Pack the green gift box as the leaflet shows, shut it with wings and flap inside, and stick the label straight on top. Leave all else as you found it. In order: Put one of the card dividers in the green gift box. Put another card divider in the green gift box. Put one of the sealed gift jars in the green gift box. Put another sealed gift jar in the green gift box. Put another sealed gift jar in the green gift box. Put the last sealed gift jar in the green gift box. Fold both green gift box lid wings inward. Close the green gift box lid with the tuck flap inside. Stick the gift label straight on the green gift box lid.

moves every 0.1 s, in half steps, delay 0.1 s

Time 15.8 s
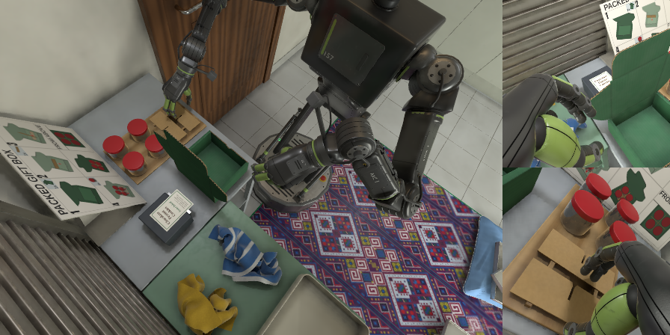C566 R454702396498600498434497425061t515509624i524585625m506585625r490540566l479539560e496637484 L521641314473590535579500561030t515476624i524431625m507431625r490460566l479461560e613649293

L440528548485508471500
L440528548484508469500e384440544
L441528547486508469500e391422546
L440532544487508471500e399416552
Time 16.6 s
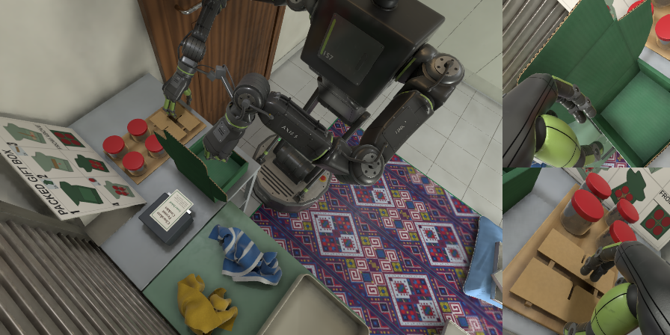C566 R454702396498600498434497425061t515509624i524585625m506585625r490540566l479539560e496638484 L496657332520597515580475554030t515476624i524431625m507430625r490460566l479461560e578626306

L498532492
hold
hold
hold
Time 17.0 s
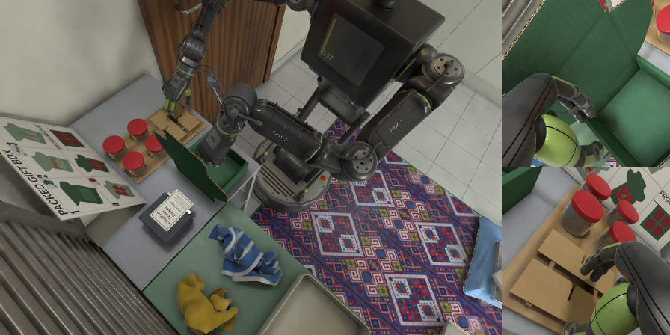C566 R455702396498600498434497425061t515509624i524585625m506585625r490540566l479539560e496637484 L493664331521597514580474554030t515476624i524431625m507430625r490460566l479461560e577629308

R511520507502500499500
R518534511
R517536507 L504502499
R512528505
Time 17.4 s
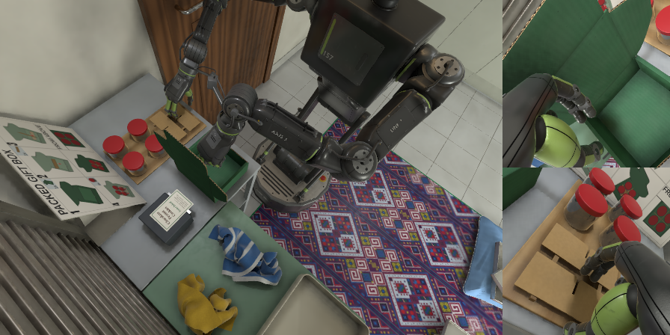C566 R456705398499600498434498425061t515509624i524585625m506585625r490540566l479539560e497638485 L493664331521597514580475554030t515476624i524431625m507430625r490460566l479461560e577629308

R513520507
R515510508
R515500508
R509494503m501499500
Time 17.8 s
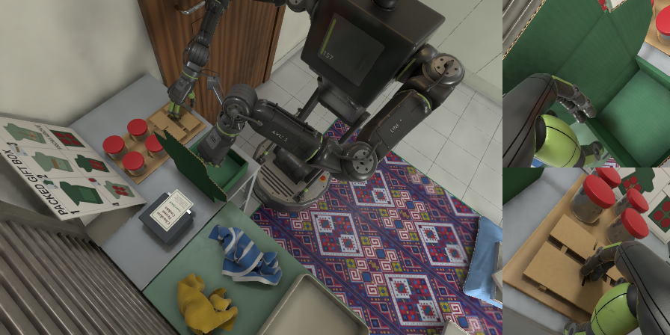C566 R457709399498600498434497425061t515509624i524585625m506586625r490540566l479539560e498638486 L493664331521597514580475554030t515476624i524431625m507430625r490460566l479461560e577629308

R496494489
R489500478
R492514481
R499522490
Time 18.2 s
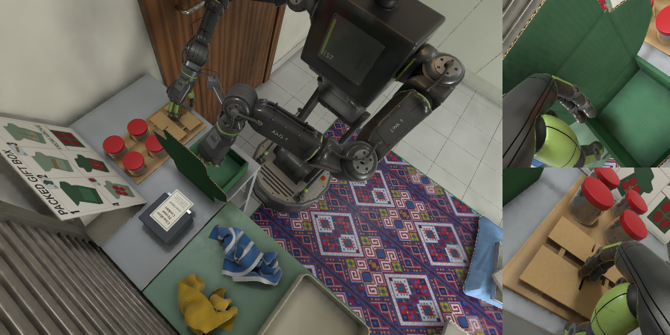C566 R456708398498600498434498425061t515509624i524585625m507585625r490540566l479539560e497639485 L493664331521597514580475554030t515476624i524431625m507430625r490460566l479461560e577629308

R505518496
hold
hold
Rt500505500i500495500m500495500
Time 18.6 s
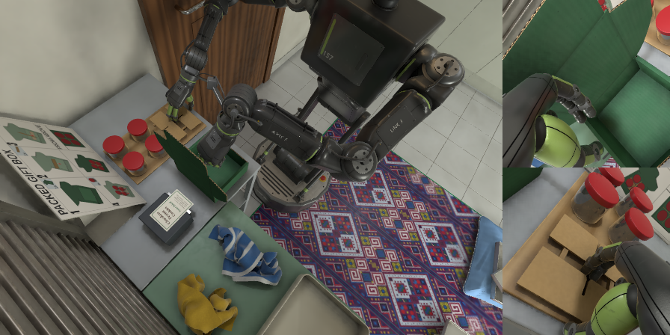C566 R455712397499600498434498425061t515509624i524585625m507585625r490540566l479539560e497642483 L493664331521597514580475554030t515476624i524431625m507430625r490460566l479461560e577629308

hold
Ri500495500m500495500
Rt500500499i500499500m499500500
Rt500504500i500499500m499499500r500500499l500500499
